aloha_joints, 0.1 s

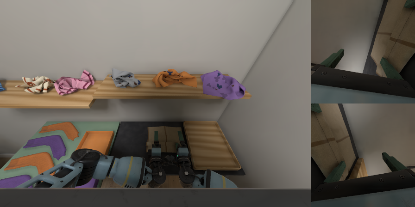R joints 25 32 -70 102 -61 -65 10, 440 -141 82, 99 0 -15, 15 -1 99, 110. L joints 55 8 -110 86 -37 -93 22, 441 -2 82, 99 0 -14, -14 1 -99, 109. Torso joints 507. Base. Head 0 42. Camera 110 0 680, 74 0 -67, 0 -100 0
[0.963, 0.147, -1.915, 1.504, -0.651, -1.616, 0.390, 0.99, 0.444, 0.555, -1.229, 1.774, -1.061, -1.132, 0.180, 1.00, 0.507, 0.000, 0.000, 0.000, 0.001, 0.733]

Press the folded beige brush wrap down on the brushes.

[0.955, 0.149, -1.919, 1.518, -0.658, -1.631, 0.384, 1.00, 0.431, 0.560, -1.232, 1.788, -1.071, -1.141, 0.179, 1.00, 0.507, 0.000, 0.000, 0.000, 0.001, 0.733]
